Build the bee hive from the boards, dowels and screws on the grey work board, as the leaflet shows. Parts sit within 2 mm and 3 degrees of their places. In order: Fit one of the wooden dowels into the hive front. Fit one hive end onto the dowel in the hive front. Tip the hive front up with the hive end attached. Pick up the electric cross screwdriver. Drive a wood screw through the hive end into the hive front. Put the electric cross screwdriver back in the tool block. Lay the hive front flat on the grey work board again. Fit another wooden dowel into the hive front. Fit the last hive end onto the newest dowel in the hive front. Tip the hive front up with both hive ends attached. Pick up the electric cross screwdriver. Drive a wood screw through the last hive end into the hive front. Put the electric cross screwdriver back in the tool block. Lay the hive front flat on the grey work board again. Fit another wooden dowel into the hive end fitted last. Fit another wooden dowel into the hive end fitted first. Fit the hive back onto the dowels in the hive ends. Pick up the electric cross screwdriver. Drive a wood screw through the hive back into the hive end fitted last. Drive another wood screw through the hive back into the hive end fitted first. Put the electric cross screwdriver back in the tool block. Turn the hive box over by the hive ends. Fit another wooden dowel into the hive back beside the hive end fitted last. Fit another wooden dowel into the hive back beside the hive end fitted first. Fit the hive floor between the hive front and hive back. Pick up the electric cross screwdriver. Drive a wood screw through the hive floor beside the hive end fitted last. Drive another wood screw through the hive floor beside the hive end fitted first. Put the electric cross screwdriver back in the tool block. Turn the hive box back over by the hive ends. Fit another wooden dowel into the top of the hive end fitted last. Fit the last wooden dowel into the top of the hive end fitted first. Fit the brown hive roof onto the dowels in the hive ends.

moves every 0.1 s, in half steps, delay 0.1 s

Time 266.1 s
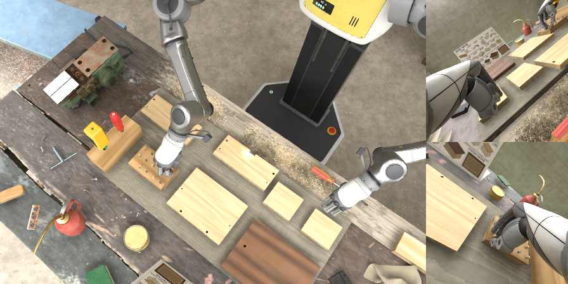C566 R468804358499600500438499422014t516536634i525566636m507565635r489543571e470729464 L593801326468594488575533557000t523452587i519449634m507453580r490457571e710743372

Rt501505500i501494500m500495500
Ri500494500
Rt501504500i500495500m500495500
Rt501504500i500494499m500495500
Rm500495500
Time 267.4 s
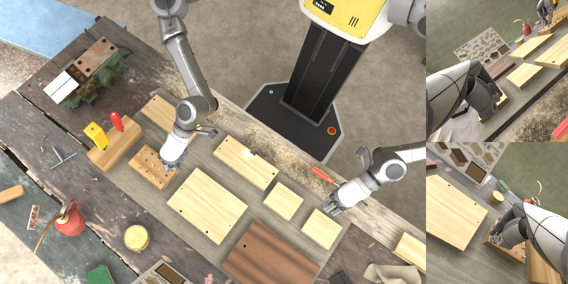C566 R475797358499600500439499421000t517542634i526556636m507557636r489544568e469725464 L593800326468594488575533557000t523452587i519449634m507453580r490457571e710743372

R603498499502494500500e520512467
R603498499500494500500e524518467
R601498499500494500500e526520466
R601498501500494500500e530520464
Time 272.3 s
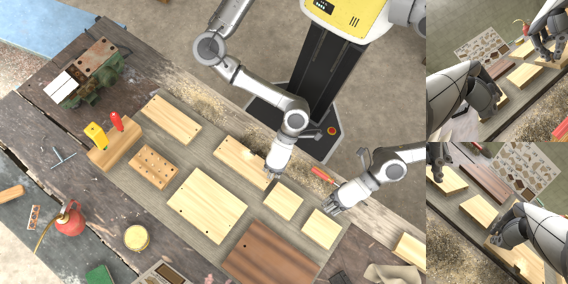C566 R555805356501600500453500412000t517540635i526559636m507555635r489544568e499744436 L593801326468594488575533557000t523452587i519449634m507453580r490457571e710743371

Ri500501500
Rt500499500i500501500
hold
Ri500501500
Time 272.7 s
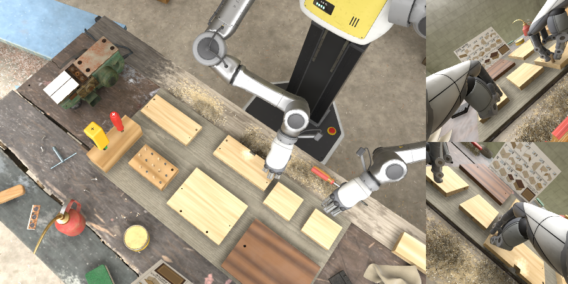C566 R555805356501600500453500412002t517540635i526560636m507555635r489544568e499744436 L593801326468594488575533557000t523452587i519449634m507453580r490457571e710743371

Rt500501500m500505501r500499504 L497498506
R498482502t500498500i500504500m500509501 L469494526
R499464504t499496500i500505499m500510500e491480491 L438488550e460532487
R491448507 L421486563e448542487
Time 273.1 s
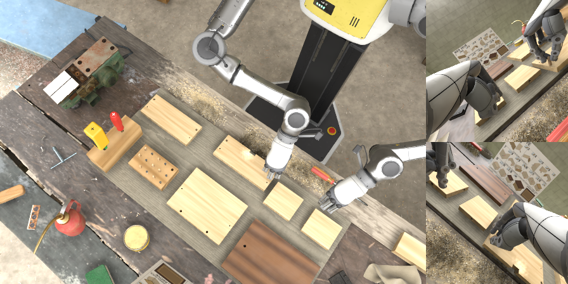C566 R555801356500600500453500412009t516538635i526563636m507563636r489543572e498743436 L586800331468594488575533557000t523452587i519449634m507453580r490457571e706747371

R479440511 L418486565e440548490
R453448522 L420486565500502500500
R426466536 L420486567
R411476542500498500500e431472557 L420486567
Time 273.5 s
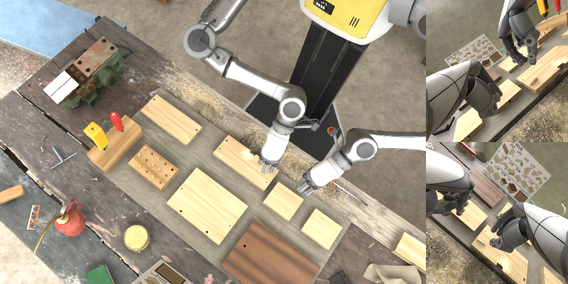C566 R545791360500600500453500412014t516535635i526565635m507566635r489543572e489737441 L569797345468594488576533556000t523452587i519449634m507453580r490457571e692758370

R409478542e433466561 L424488564
R411476542e438466565 L443506546
R413476542e442468568 L467524526
R414476539e448466567 L488530514
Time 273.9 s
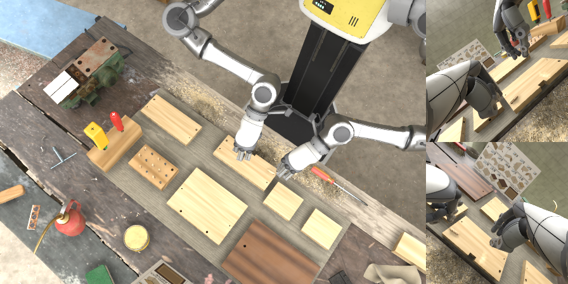C566 R525786369501600499454500411014t516535635i526565635m507566635r489543572e474730455 L556799355468594488576533556000t523452587i519449634m507453580r490457571e680767372

R412476540e451460571 L499526506
R410476540500498502500 L502522502
R411478542 L500520500
R413478542 L500520500
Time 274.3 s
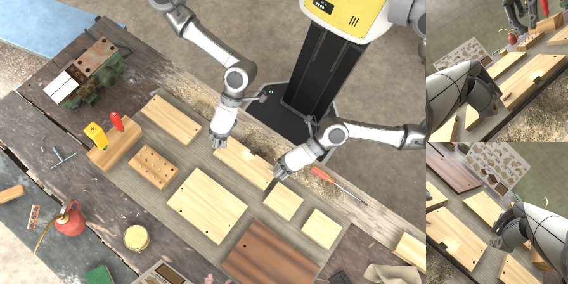C566 R509782376500600499455499411014t516535635i526565635m507566635r489543572e467723468 L556804355468594488576533556000t523452587i519449634m507453580r490457571e679768374

R412476540e469450571 L500520502
R412476540 L502516502
R412476540 L502514502
R412478540 L502508502
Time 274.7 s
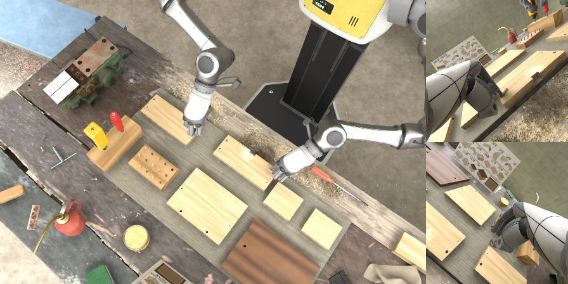C566 R487776386500600499455499411014t516535635i526565635m507566635r489543572e459711488 L556807355468594488576533556000t523452587i519450634m507453580r490457571e679770377

R414478537500498500500 L502500502
R433482529 L500478500i500498501e498490482
R462488517 L502452498e498480470
R485492508 L522438485i500499500e517466463
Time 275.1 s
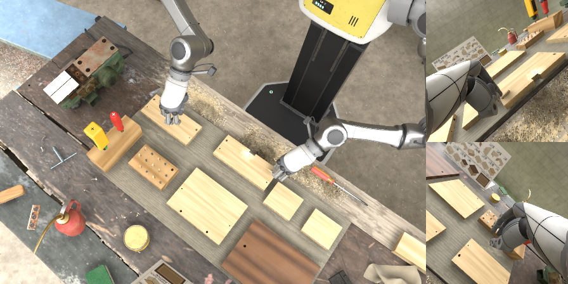C566 R472773392500600499456500410014t516535635i526565635m507566635r489543572e457704499 L556802355468594488576533556000t523452587i519448635m507453580r490457571e679768374

L542438470e537454463
L541454470e536458469
L528474480i500501500
L515486490i500502500
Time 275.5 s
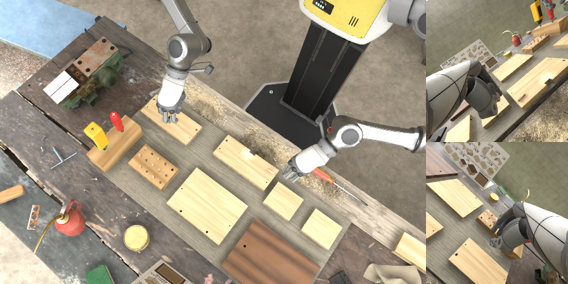C566 R472772392500600500456499410014t516535635i526565635m507566635r489543572e457704499 L563793350468594488576533556000t523452587i519448634m507453580r490457571e686761369

Li500501500
hold
Li500499500
hold
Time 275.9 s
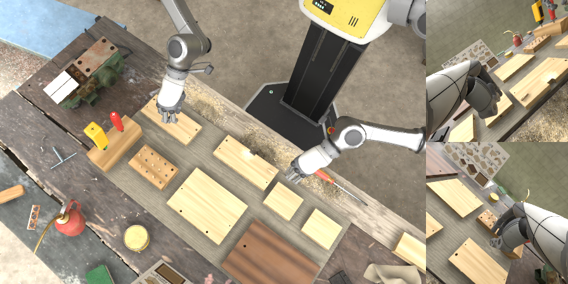C566 R472773392500600500456500410014t516535635i526565635m507566635r489543572e457704499 L564792349468594488576533556000t523452587i519449634m507453580r490457571e687759367

hold
L502500502
hold
L502500500
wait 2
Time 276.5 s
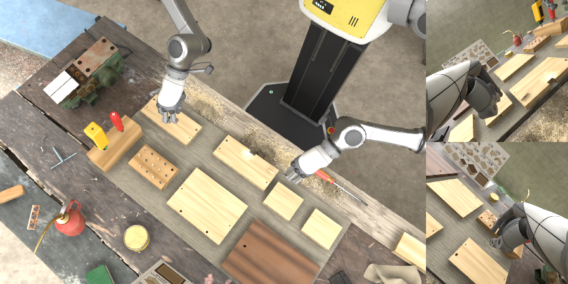C566 R472773392500600500456500410014t516535635i526565635m507566635r489543572e457704499 L564792349468594488576533556000t522452587i519451634m507453580r490457571e687759368

L502498502
Rt500499500i500502501m500499500
Rt498491502i499512503m499492494
Rt496475502i499529503m499481476
Rt494463500i492539500m500483459
Rt495464497i493534497m501491460
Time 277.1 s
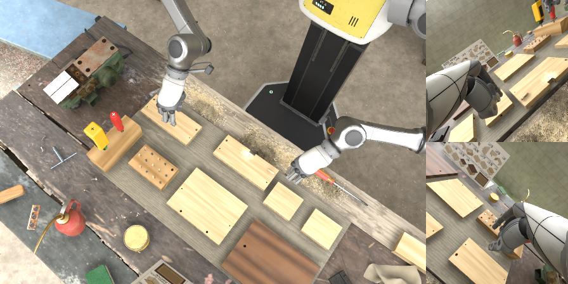C566 R472773392500600500456500410032t513520637i525586639m505551619r489543572e457704499 L564792349468594488576533556000t522452587i519451634m507453580r490457571e688759368

Ri494519496m501500471
Ri496507497m500500486
Ri498502499m500500493
hold
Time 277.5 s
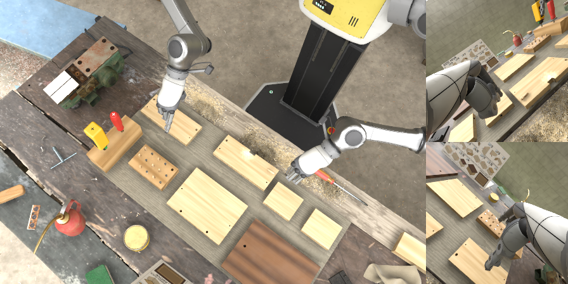C566 R472773392500600500456500410072t509491633i517612634m506547582r489543572e457704499 L564792349468594488576533556000t522452587i519451634m507453580r490457571e688759368

hold
R539510487497504496500t501504500i500492501 L515496492
R575520470495506493500t501507501i499489502e506538453 L528494480
R590524462495506491500t502510500i500487501 L533494475
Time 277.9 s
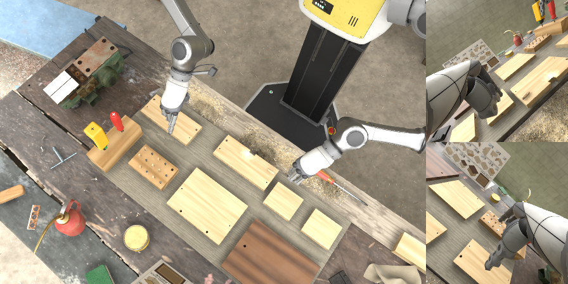C566 R477774390502600498454499411068t509493634i517607635m506547580r489543572e458706498 L566792348468594488576533556000t522452587i519451634m507453580r490457571e689758368

R590524462495506491500t502510500i500489500 L533494475
R590524464495506491500t502511499i500489496 L524496485
R588524466495506491500t502510496i500490493 L513496492
R586524466493506491500t503510493i500490490e527556444 L506498497
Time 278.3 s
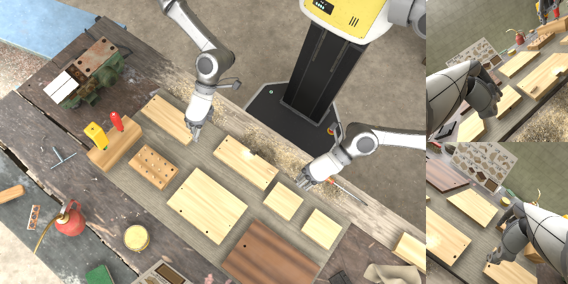C566 R497780381509599494450500413047t511506633i516591633m506547580r489543572e461717486 L571791343468594488576533556000t522452587i519451634m507453580r490457571e695754367

R588526466493506491500t502510490i500491491e531556443
R588524466495506491500t502510492i500491495e537558443
R588524464495506491500t502510495i501490498e541558444
R588524464493506491500t501508498i501489500e546556448
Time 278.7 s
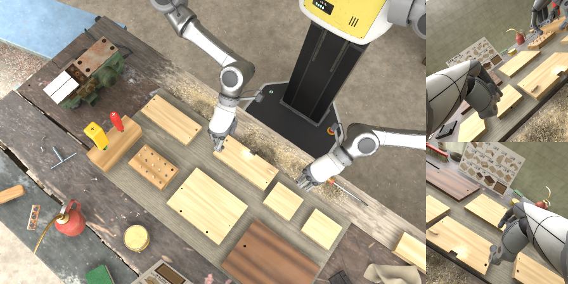C566 R518786372517598489445500416025t515521623i517578624m506547580r489543572e470733470 L572791343468594488576533556000t522452587i519451634m507453580r490457571e695753367

R588526466493506491500i501493500e550556449
R588524466493506491500t501504500i501495500e554554451
R586524466493506491500t501504500i501496500e557552454
R585526469493506491500t501506500i500497500e559548456
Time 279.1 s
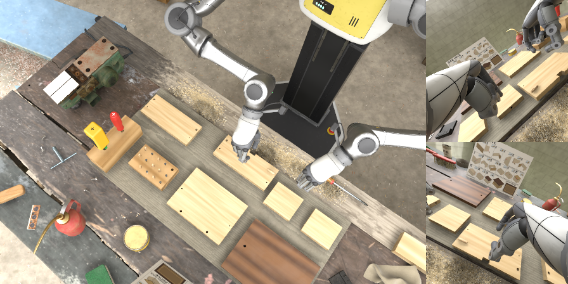C566 R538792364523596484441500419015t516527622i518570624m506547580r489543572e482745459 L572791343468594488576533556000t522452587i519451634m507453580r490457571e695753367

R581528469493506491500e560544462 L500498502
R556536479495504493500t501504500
R529542492497502496500t500501500i500497499r500500499
R510534501t500505499i501493498m500500498r500500498
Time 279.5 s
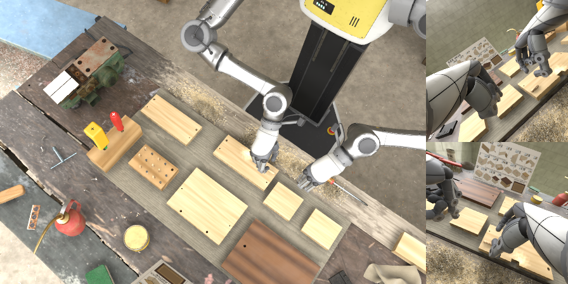C566 R551800358527594480439501421009t517532622i518568624m507547580r489543572e492753454 L572791343468594488576533556000t522452587i519451634m507453580r490457571e695753367

R500520502t500502500i500499500m500500501r500500499
Rt500504499i500497499m500500499
R500500502t500499501i500503501m500500501r500500501
Ri500502501
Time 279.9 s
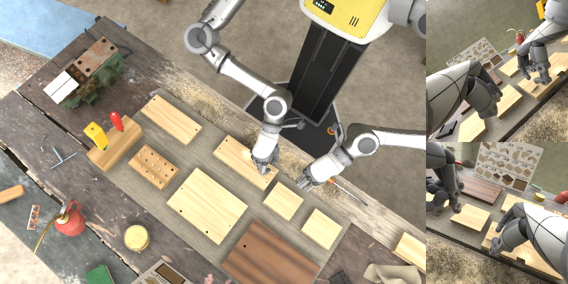C566 R551803358527594480439500421005t517535621i519565623m507547579r489543571e493755455 L572791343468594488576533556000t522452587i519451634m507453580r490457571e695753367

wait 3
R499498504 L499498504
R497498504
L499496504
hold
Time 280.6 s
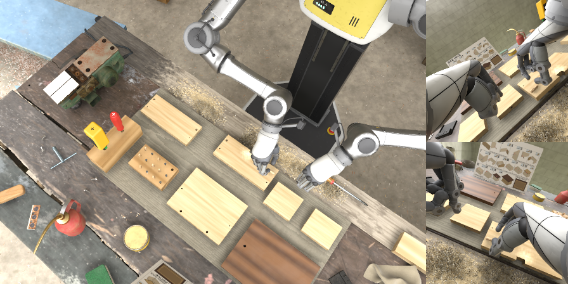C566 R551803358527594480439500421007t517533622i519567624m507547580r489543571e493755455 L572791343468594488576533556000t522452587i519451634m507453580r490457571e695753367

hold
hold
R502512500
R504524499498498498500
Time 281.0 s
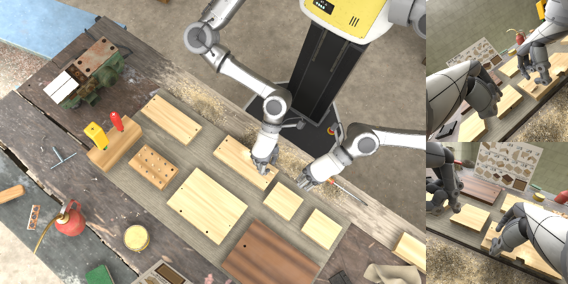C566 R551804358527594480439500421007t517533622i519567624m507547580r489543571e493755455 L572791343468594488576533556000t522452587i519451634m507453580r490457571e695753367

R504524499e504506501
R502520502500498500500
R502516502
R500514502
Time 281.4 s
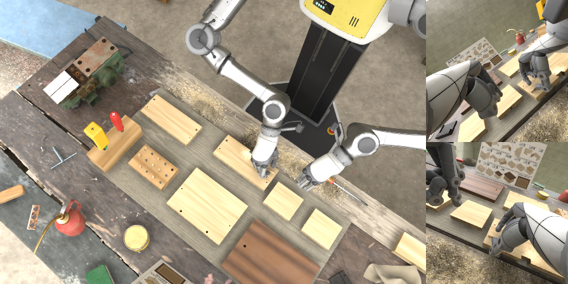C566 R552809358528594480440500420007t517533622i519567624m507547580r489543571e494756456 L572791343468594488576533556000t522452587i519451634m507453580r490457571e695753367

R499508504
hold
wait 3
R500500500
R500502500
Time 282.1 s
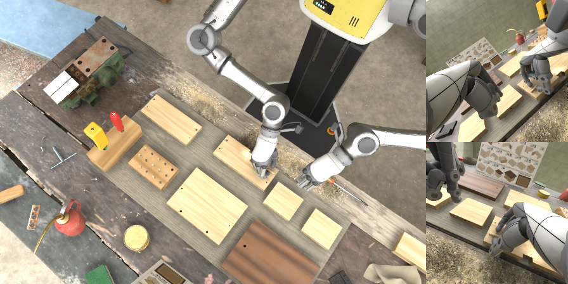C566 R551810358528594480440500420007t517533622i519567624m507547580r489543571e495757456 L572791343468594488576533556000t522452587i519451634m507453580r490457571e695753367

hold
R503502504
Ri499501500
R500502502
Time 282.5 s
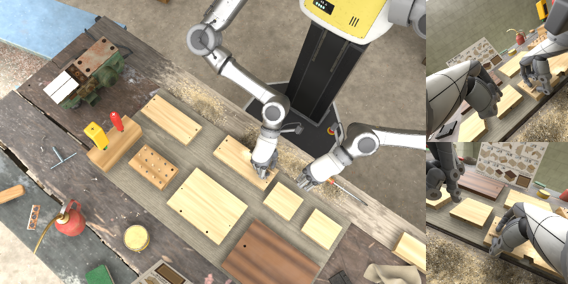C566 R552810358528594480440500420007t517534622i519567624m507547580r489543571e495757456 L572791343468594488576533556000t522452587i519451634m507453580r490457571e695753367

R500502502
hold
hold
hold
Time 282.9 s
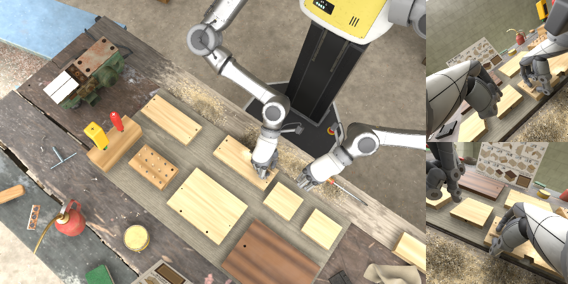C566 R552810358528594480440500420007t517534622i518568623m507547580r489543571e495757456 L572791343468594488576533556000t522452587i519451634m507453580r490457571e695753367

hold
hold
hold
hold
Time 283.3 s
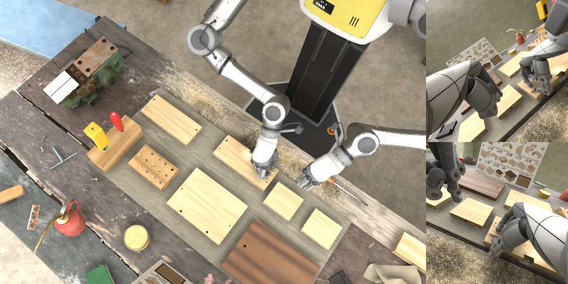C566 R552810358528594480440500420007t517534622i518568623m507547580r489543571e495757456 L572791343468594488576533556000t522452587i519451634m507453580r490457571e695753367

Ri499501501
hold
hold
hold
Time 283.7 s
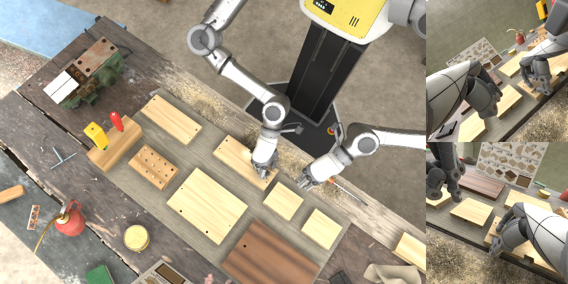C566 R552810358528594480440500420007t517533622i518568623m507547580r489543571e495757456 L572791343468594488576533556000t522452587i519451634m507453580r490457571e695753367

Ri499502501
hold
hold
hold
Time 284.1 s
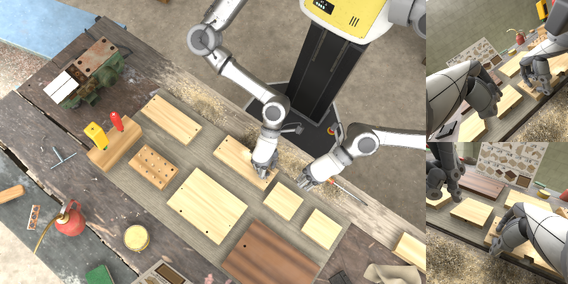C566 R552810358528594480440500420007t517534622i518568623m507547580r489543571e495757456 L572791343468594488576533556000t522452587i519451634m507453580r490457571e695753367

hold
hold
hold
hold
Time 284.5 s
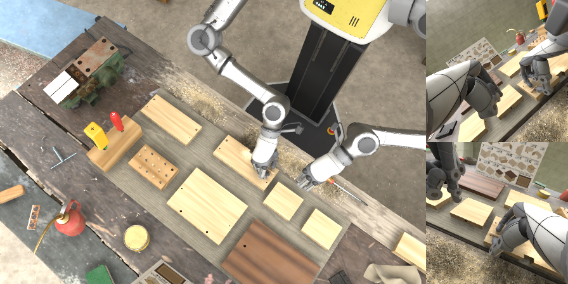C566 R552810358528594480440500420007t517534622i518568623m507547580r489543571e495757456 L572791343468594488576533556000t522452587i519451634m507453580r490457571e695753367

hold
hold
hold
hold
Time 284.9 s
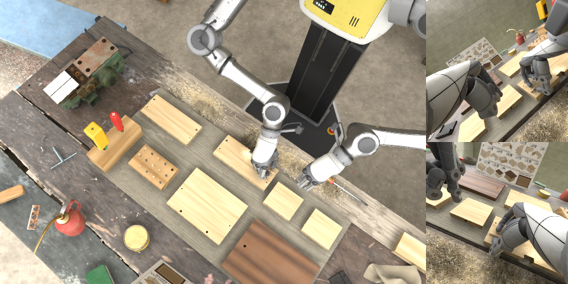C566 R552810358528594480440500420007t517534622i518568623m507547580r489543571e495757456 L572791343468594488576533556000t522452587i519451634m507453580r490457571e695753367

hold
hold
hold
Ri499503501
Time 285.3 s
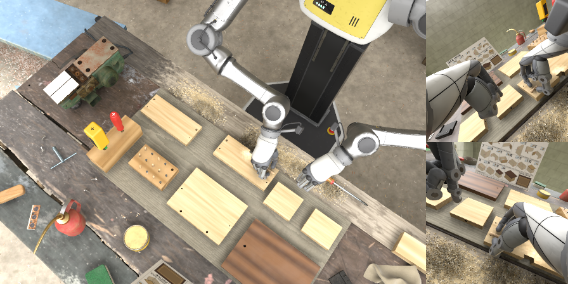C566 R552810358528594480440500420007t517534622i518568623m507547580r489543571e495757456 L572791343468594488576533556000t522452587i519451634m507453580r490457571e695753367

hold
hold
Rt500502500i499500501
Rt501505500i501496501
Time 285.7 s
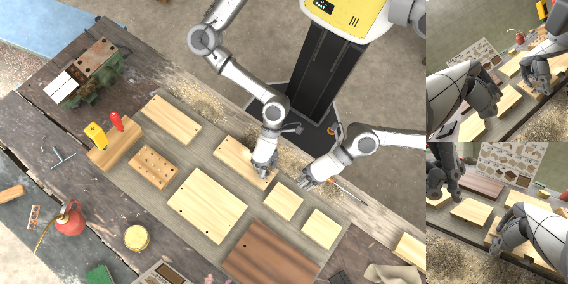C566 R552810358528594480440500420007t517534622i518568623m507547580r489543571e495757456 L572791343468594488576533556000t522452587i519451634m507453580r490457571e695753367

hold
Rt501505500i501495500
Rt501505500i500495500
Rt501505500i500495500
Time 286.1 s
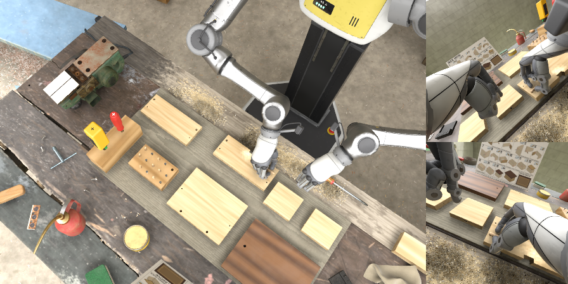C566 R552810357528594480440500420000t518539622i519563624m507547580r489543571e495757456 L572791343468594488576533556000t522452587i519451634m507453580r490457571e695753367

R501500504t501505500i500496500
Rt500501500i499500500
R500502502t500503498i500497498m500500499r500500499
Rt500504498i501495498m500500497r500500497
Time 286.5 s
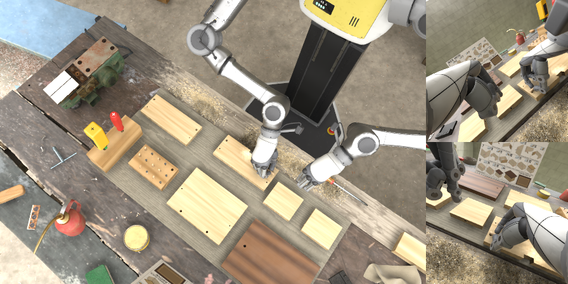C566 R552810358528594480440500420000t518542623i519561624m507547580r489543571e495757456 L572791343468594488576533556000t522452587i519451634m507453580r490457571e695753367

Rt500504498m500500496
Rt500504499r500500497
R501502504t500504499m500500497r500500497
Rt500504499m500500497r500500497
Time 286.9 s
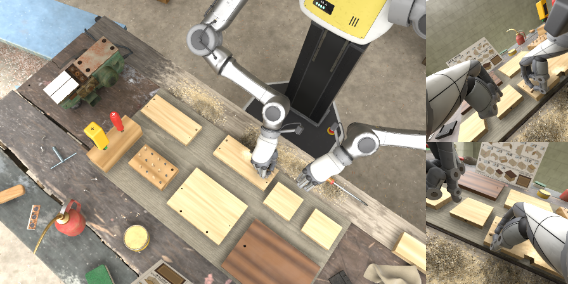C566 R552811358528594480440500420000t518543622i519560623m507547576r489543568e495757456 L572791343468594488576533556000t522452587i519451634m507453580r490457571e695753367

Rm500500497r500500497
R500502502m500500497r500501497
hold
Rm500501498r500501498
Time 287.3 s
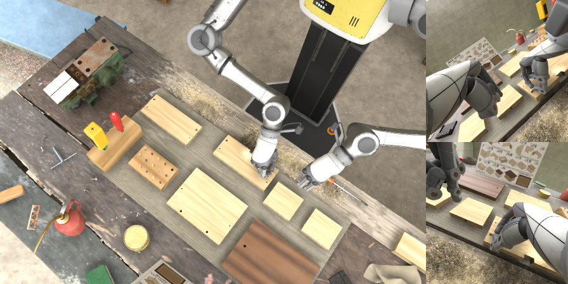C566 R552811358528594480440500420000t518543622i520560623m507547572r489544564e495757456 L572791343468594488576533556000t522452587i519451634m507453580r490457571e695753367

hold
Rm500501498r500501499
hold
hold
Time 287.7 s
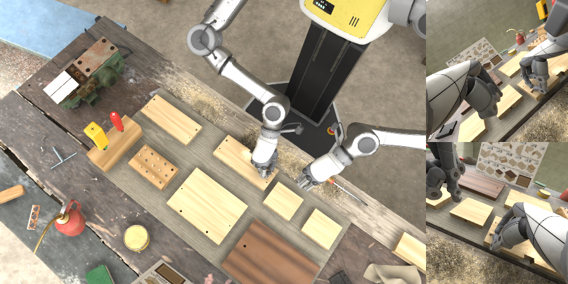C566 R552811358528594480440500420000t518543622i520560623m507548570r489545562e495757456 L572791343468594488576533556000t522452587i519451634m507453580r490457571e695753367

hold
hold
hold
hold
